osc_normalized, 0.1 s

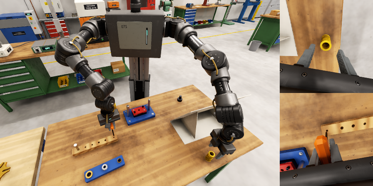R 556 -98 978, 0 0 -100, 49 -87 0, 17. L 631 472 951, 0 -1 -100, 98 21 0, 55. Base. Camera 987 121 1624, -76 -8 -64, -10 100 -1

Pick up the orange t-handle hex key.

[-0.074, 0.046, 0.043, 0.001, -0.001, 0.254, 1.00, 0.000, 0.000, 0.000, 0.000, 0.000, 0.000, 0.00, 0.000, 0.000, 0.000]
